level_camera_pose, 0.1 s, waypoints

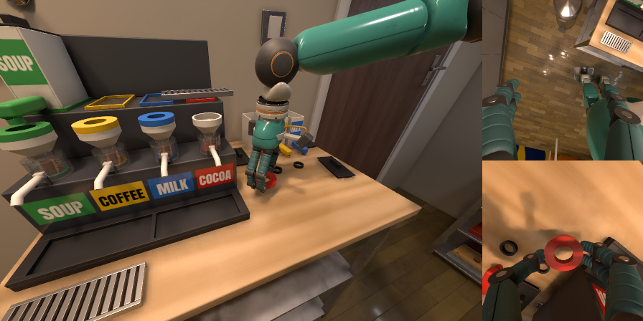R 57 237 311, -1 100 0, -51 0 -86, 50, tips 0 -33 145, 12 34 146, -12 34 146. L -364 -75 -174, 0 100 0, 79 0 61, 126, tips 0 75 145, 12 -74 147, -12 -74 147. Base. Head -38 31. Camera 286, 0 52 85, 100 0 0
R514559328499600500449500414050t500500500i500500500m500500500 L409481207500600500579500561126t500500500i500500500m500500500 B500500500 E500500

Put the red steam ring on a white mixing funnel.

R512534325499600500431500427035t500524494i500481496m500480496 L409481206 E503498
